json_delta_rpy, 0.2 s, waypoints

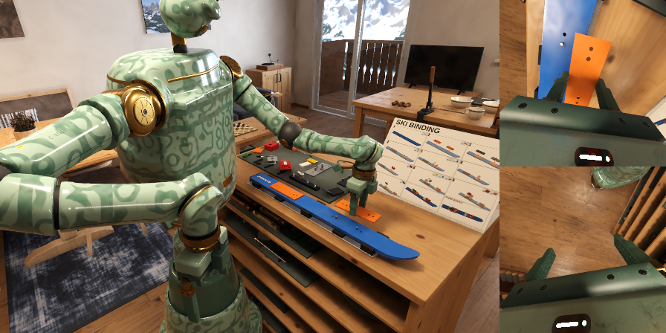R 282 -371 175, 1 0 -100, -1 100 0, 110. L 530 174 72, -2 1 -100, 41 91 0, 51. Base. Camera 534 -732 653, -35 83 -44, 93 37 -4

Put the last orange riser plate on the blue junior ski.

{"right": {"position": {"x": -0.1, "y": 0.0, "z": 0.0}, "rotation": {"roll": 0.1, "pitch": 0.0, "yaw": 0.0}}, "left": {"position": {"x": 8.0, "y": -16.5, "z": -6.4}, "rotation": {"roll": -0.5, "pitch": -0.2, "yaw": -5.0}, "grip": 0.37}}
